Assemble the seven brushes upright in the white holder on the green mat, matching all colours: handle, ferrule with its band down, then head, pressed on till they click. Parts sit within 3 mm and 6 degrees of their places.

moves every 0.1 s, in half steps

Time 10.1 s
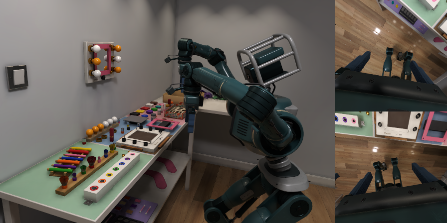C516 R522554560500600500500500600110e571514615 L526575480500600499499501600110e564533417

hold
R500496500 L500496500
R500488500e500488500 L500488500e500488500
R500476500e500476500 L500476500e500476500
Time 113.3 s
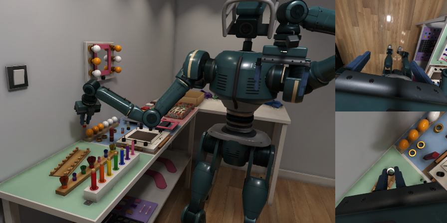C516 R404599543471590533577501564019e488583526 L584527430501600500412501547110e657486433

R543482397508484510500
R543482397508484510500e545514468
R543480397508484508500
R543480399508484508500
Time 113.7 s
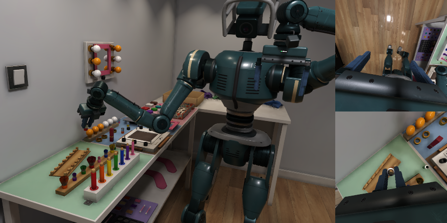C516 R413595522461585535569502573019e497586519 L584527430501600500412501547110e657485433

R541480397508484510500
R542480395508484510500e542496455
R541482397508484510500e548490448
R542484395508482508500e543486451
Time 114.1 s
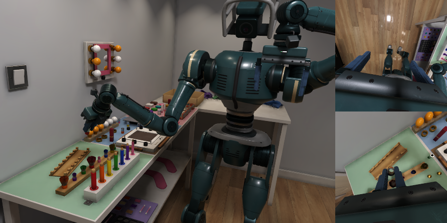C516 R421591500451580534560502580019e506585509 L584527430501600500412501547110e657486433

R539488396507482506500
R540490392504482501500
R540496392497484489500
R544502387489484477500
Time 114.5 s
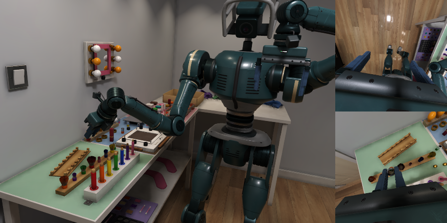C516 R430589477447579530549500587019e512581500 L584527430501600500412501547110e657486433

R543508391487484470500
R540512392485484468500
R536514400485484470500
R533518413484484472500
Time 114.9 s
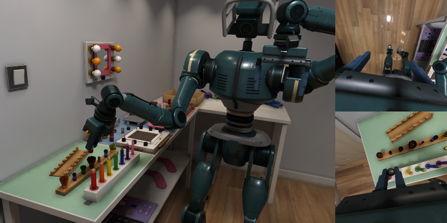C516 R437591458461590518540499591019e511569490 L584527430501600500412501547110e657486433

R523522440490490481500
R512522466494496490500
R506516485
hold
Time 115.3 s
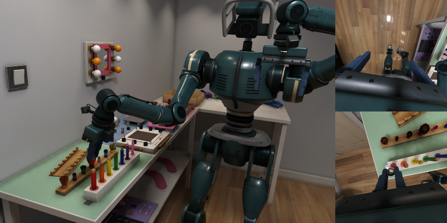C516 R441595446471595510535500594019e511565488 L584527430501600500412501547110e657486433

hold
hold
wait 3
R502514500502500500500
R504528499
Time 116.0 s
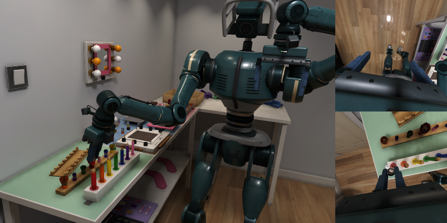C516 R441596446471595510535500594019e511565488 L584527430501600500412501547110e657486433

R502530499
R500522500
R500522500
R502526500
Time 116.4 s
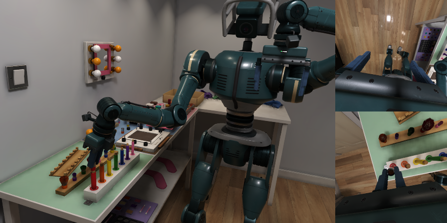C516 R442603446471595511535500594019e511567489 L584527430501600500412501547110e657486433

R500518500
R500508500
R500504500
hold
R500506500
R500518500
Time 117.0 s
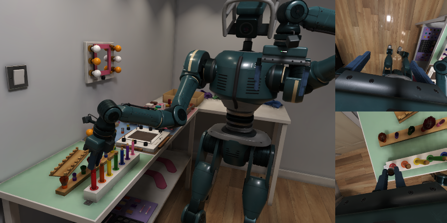C516 R442604446471595511535500594019e512568490 L584527430501600500412501547110e657486433

R500528500
R500532500
hold
hold
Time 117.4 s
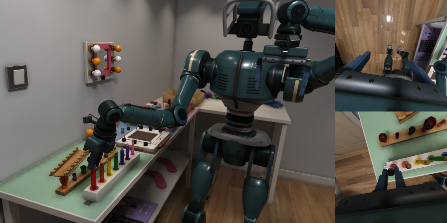C516 R441604446469595511535501594019e512568490 L584527430501600500412501547110e657486433

R501516502
R501504502
R500500500
R500500500501500496510
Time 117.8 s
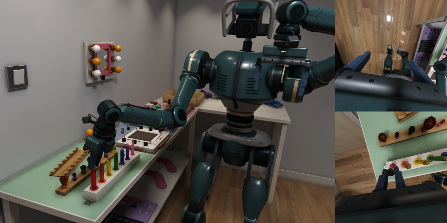C516 R442604446471595511535500594019e512568490 L584527430501600500412501547110e657486433

R500500500500500498508
hold
hold
R500496500
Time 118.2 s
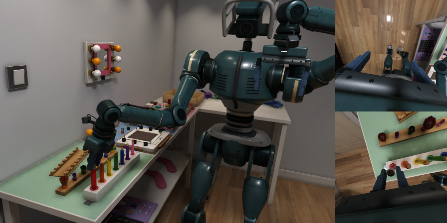C516 R442604446472595511535499594027e511568489 L584527430501600500412501547110e657486433

R498482501
R495468503500500498500
R498474501495500486500
R502490500490500475500
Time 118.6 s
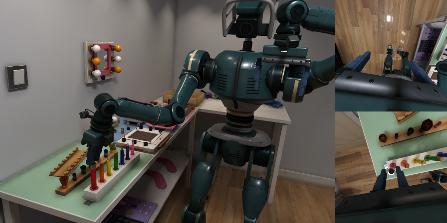C516 R441599446477597509535500594027e510565489 L584527430501600500412501547110e657486433

R502498499489500469500
R505498497489500469500
R504498499493498480500
hold
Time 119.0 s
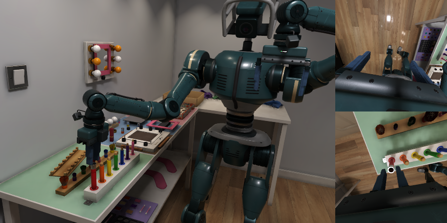C516 R442599446495600502534500594027e504560488 L584527430501600500412501547110e657486433

R500500500
R498500500500502500473
hold
R500500500500500500500
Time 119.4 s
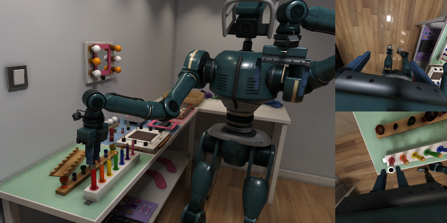C516 R442599446495600502535500594027e504560488 L584527430501600500412501547110e657486433

hold
hold
hold
hold
hold
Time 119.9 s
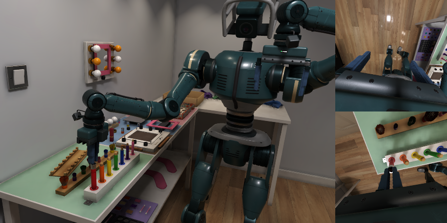C516 R442599446495600502534500594009e504560488 L584527430501600500412501547110e657486433

hold
hold
R500502500
R500510500
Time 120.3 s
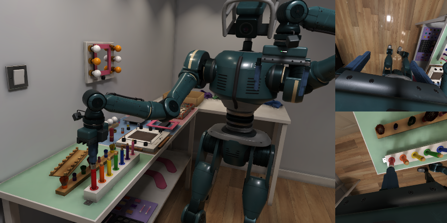C516 R442599446495600502534500594000e504560488 L584527430501600500412501547110e657486433

R500520500
R500532500
R500542502
R500546502
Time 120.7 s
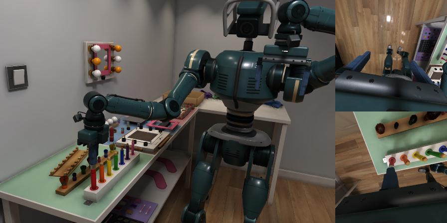C516 R442601446494600501534501594000e504561488 L585527431500600500412501547110e657485433

hold
hold
hold
R500526502
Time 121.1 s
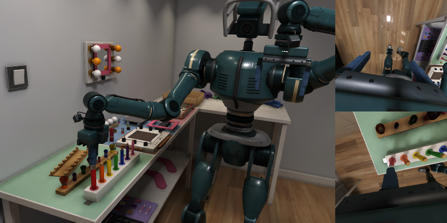C516 R442601446494600501535501594000e504561489 L585527430500600500412501547110e657486433

R499506506502500499524
R495484521503498503500
R492466543504498509500
R489470573506498520500
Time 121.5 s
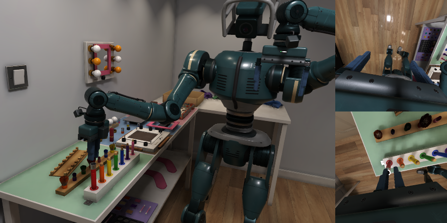C516 R441596452491600503534500594020e505563489 L584527430501600500412501547110e657486433

R484492599506496526500
R481510613508494529500
R479512614509494529500
R481510615509496529500
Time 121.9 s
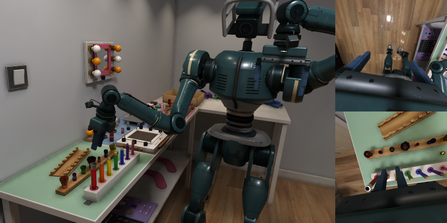C516 R437597475471595508530501595024e512579498 L584527430501600500412501547110e657486433

R480510617508496529500
R481508615508496527500
R479508614510496527500
R481508613508496529500
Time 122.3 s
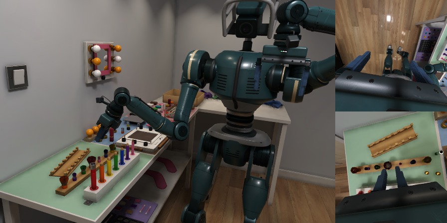C516 R433599499452587512526501597024e517591513 L584527430501600500412501547110e657486433

R481510615508496529500
R481508613508496529500
R483508615509496529500
R485506616508496529500
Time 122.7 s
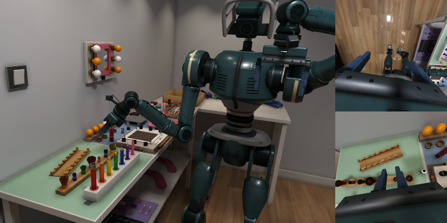C516 R430600522435574514522501598024e524600531 L584527430501600500412501547110e657486433

R485504616508496527500
R485504612507496522500
R490506611506496518500
R494508612502496509500
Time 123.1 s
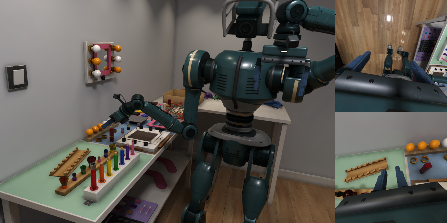C516 R428601546424563515519499598024e533603550 L584527430501600500412501547110e657486433

R495508614500496500500e511496589
R496508612499494496500
R498508611501494494500
R500506613501494494500
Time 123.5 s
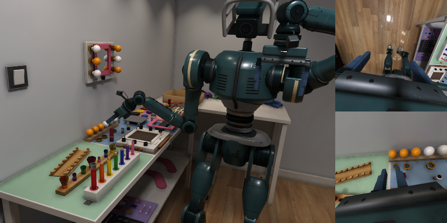C516 R427602569425566511514499599024e535601568 L584527430501600500412501547110e657486433

R500506611499494496500
R500506611499496496500
R500506611499496494500
R500506611499494494500
